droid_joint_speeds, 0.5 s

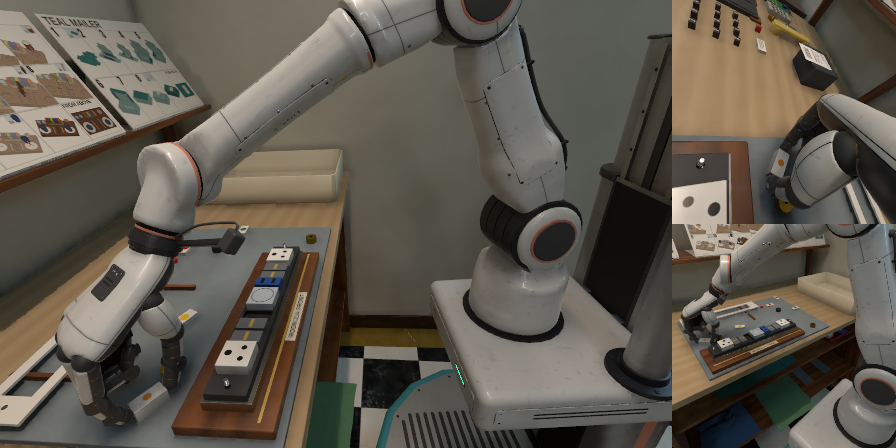R joints -9 18 103 30 43 -81, 639 196 35, -1 -1 -100, 64 77 -1, 23, tips 21 35 177, 21 98 179, 9 62 105, -14 57 93, -30 56 85. Torso joints 362. Base. Camera 371 519 429, 1 -90 -45, -100 2 -6

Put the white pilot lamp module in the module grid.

[0.00, -0.03, -0.03, -0.07, 0.06, 0.06, 0.95, 0.002, 0.035, -0.008, 0.005, -0.034, -0.009, 0.000, 0.000, -0.017, 0.000, 0.000, -0.014, 0.001, 0.002, -0.012, 0.000, 0.000, 0.000, 0.000]
